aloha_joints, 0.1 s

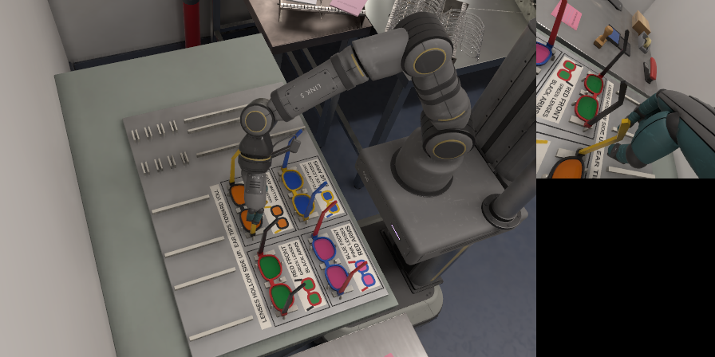R joints 26 23 15 103 -141 -53 78, 486 9 128, 0 0 -100, 42 91 0, 9, tips 11 23 104, 14 52 105, 6 37 56. Torso joints 569. Base. Camera 715 460 1088, -25 -46 -85, -93 35 9
[0.456, 0.404, 0.265, 1.799, -2.459, -0.919, 1.368, 0.11, 0.011, 0.023, 0.104, 0.014, 0.052, 0.105, 0.006, 0.037, 0.056, 0.569, 0.000, 0.000, 0.000]

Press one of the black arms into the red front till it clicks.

[0.455, 0.404, 0.265, 1.799, -2.459, -0.919, 1.369, 0.18, 0.012, 0.020, 0.104, 0.012, 0.058, 0.104, 0.006, 0.037, 0.060, 0.569, 0.000, 0.000, 0.000]
